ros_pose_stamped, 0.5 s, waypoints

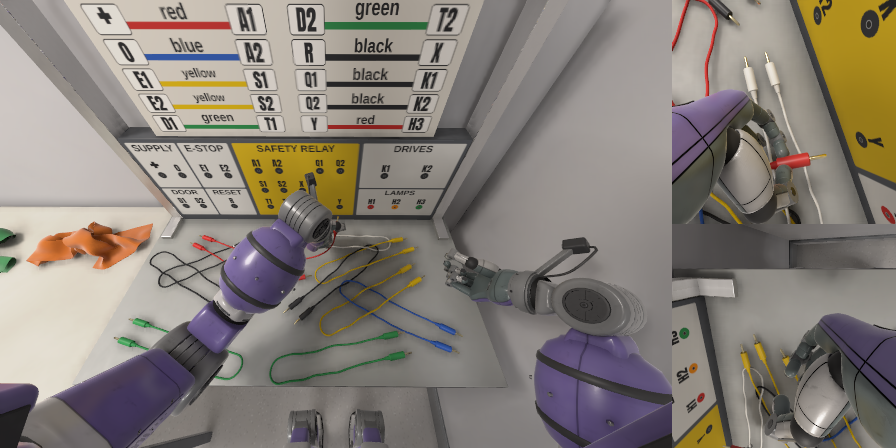R 373 -227 940, 64 75 -18, 7 -29 -95, 12, tips 18 28 107, 18 66 107, 6 44 74, -10 40 66. L 484 -5 883, 42 -68 -60, -8 -69 72, 2, tips 17 -34 106, 21 -56 108, 6 -46 62, -10 -44 55. Base. Head 0 52. Camera 137 0 1362, 62 0 -79, 0 -100 0
right_pose: {position: {x: 0.3726, y: -0.2266, z: 0.9398}, orientation: {x: -0.748, y: 0.176, z: -0.292, w: 0.569}}
right_gripper: {position: 0.0119}
right_thumb: {thumb_x: 0.0177, thumb_y: 0.0279, thumb_z: 0.1065}
right_index: {index_x: 0.0178, index_y: 0.0659, index_z: 0.1073}
right_middle: {middle_x: 0.0061, middle_y: 0.0437, middle_z: 0.0743}
right_ring: {ring_x: -0.0101, ring_y: 0.0400, ring_z: 0.0661}
left_pose: {position: {x: 0.4844, y: -0.0051, z: 0.8828}, orientation: {x: 0.894, y: 0.048, z: 0.213, w: 0.391}}
left_gripper: {position: 0.0015}
left_thumb: {thumb_x: 0.0170, thumb_y: -0.0345, thumb_z: 0.1064}
left_index: {index_x: 0.0213, index_y: -0.0561, index_z: 0.1084}
left_middle: {middle_x: 0.0065, middle_y: -0.0458, middle_z: 0.0616}
left_ring: {ring_x: -0.0101, ring_y: -0.0436, ring_z: 0.0552}
base: {forward: 0.0000, left: 0.0000, turn_left: 0.000}
head: {pan: -0.001, tilt: 0.908}

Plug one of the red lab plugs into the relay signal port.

right_pose: {position: {x: 0.3727, y: -0.2269, z: 0.9397}, orientation: {x: -0.748, y: 0.176, z: -0.292, w: 0.569}}
right_thumb: {thumb_x: 0.0180, thumb_y: 0.0276, thumb_z: 0.1063}
right_index: {index_x: 0.0177, index_y: 0.0660, index_z: 0.1073}
right_middle: {middle_x: 0.0060, middle_y: 0.0437, middle_z: 0.0737}
right_ring: {ring_x: -0.0101, ring_y: 0.0402, ring_z: 0.0653}
left_pose: {position: {x: 0.5201, y: -0.0174, z: 0.8734}, orientation: {x: 0.894, y: 0.089, z: 0.232, w: 0.372}}
left_gripper: {position: 0.0000}
left_thumb: {thumb_x: 0.0189, thumb_y: -0.0494, thumb_z: 0.0985}
left_index: {index_x: 0.0212, index_y: -0.0419, index_z: 0.0994}
left_middle: {middle_x: 0.0065, middle_y: -0.0448, middle_z: 0.0626}
left_ring: {ring_x: -0.0101, ring_y: -0.0436, ring_z: 0.0560}
base: {forward: -0.0001, left: 0.0000, turn_left: 0.000}
